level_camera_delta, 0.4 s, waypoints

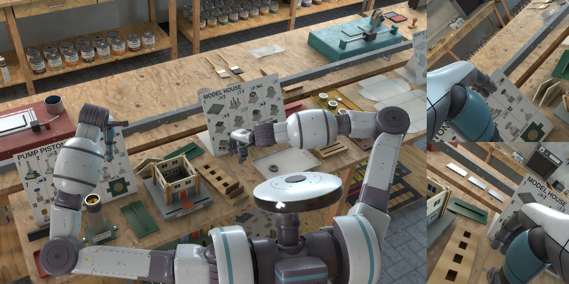R 133 1278 1378, -6 99 9, -46 -10 88, 34, tips 21 31 153, 33 85 155, 10 86 155. L -362 1145 1282, 0 100 0, 16 0 -99, 119, tips 22 14 152, 30 -130 154, 6 -130 154. Camera 1449, 2 66 75, 100 -3 0

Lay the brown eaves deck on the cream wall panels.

R632514569499500499501t500500500i500500500m500500500 L500500500500500500500
